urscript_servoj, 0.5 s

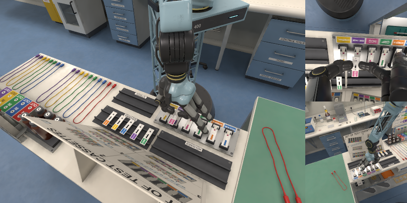R joints 54 34 17 123 -16 24 -63, 491 -330 49, 5 3 -100, 79 61 6, 12, tips 0 -20 158, 30 114 166, 0 16 160, -30 116 164. Torso joints 524. Camera 818 -538 565, -62 22 -75, 40 92 -5
servoj([0.9401, 0.5914, 0.3050, 2.1422, -0.2720, 0.4245, -1.0929])
rq_move(234)
set_thumb([0.000, -0.020, 0.158])
set_index([0.030, 0.114, 0.166])
set_middle([0.000, 0.016, 0.160])
set_ring([-0.030, 0.116, 0.164])
set_torso([0.524])

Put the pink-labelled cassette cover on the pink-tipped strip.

servoj([0.8219, 0.6004, 0.2874, 2.1514, -0.2678, 0.3976, -0.9946])
rq_move(240)
set_thumb([0.000, -0.019, 0.157])
set_index([0.030, 0.120, 0.161])
set_middle([0.000, 0.014, 0.159])
set_ring([-0.030, 0.117, 0.163])
